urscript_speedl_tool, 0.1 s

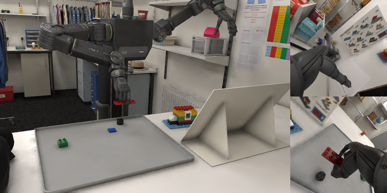R -73 358 1044, 0 100 0, 42 0 -91, 16, tips 15 20 91, 15 59 91, 5 38 53, -8 35 47, -18 35 43. L 404 47 1320, 0 100 0, -59 0 81, 81, tips 13 10 103, 18 -89 104, 3 -89 105, -11 -90 102, -24 -88 86. Base. Camera 471, 1 29 96, 100 -5 0

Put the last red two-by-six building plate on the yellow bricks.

speedl(in_tool([0.238, 0.046, -0.012, 0.01, -0.01, 0.07]), a=5) # right
rq_move(251) # right
set_thumb([0.000, 0.000, 0.000]) # right
set_index([0.000, 0.000, 0.000]) # right
set_middle([0.000, 0.000, 0.000]) # right
set_ring([0.000, 0.000, 0.000]) # right
set_little([0.000, 0.000, 0.000]) # right
speedl(in_tool([-0.004, 0.001, 0.000, 0.00, 0.00, 0.00]), a=5) # left
rq_move(0) # left
set_thumb([0.000, 0.000, 0.000]) # left
set_index([0.000, 0.000, 0.000]) # left
set_middle([0.000, 0.000, 0.000]) # left
set_ring([0.000, 0.000, 0.000]) # left
set_little([0.000, 0.000, 0.000]) # left
set_base([0.000, 0.000, 0.00])
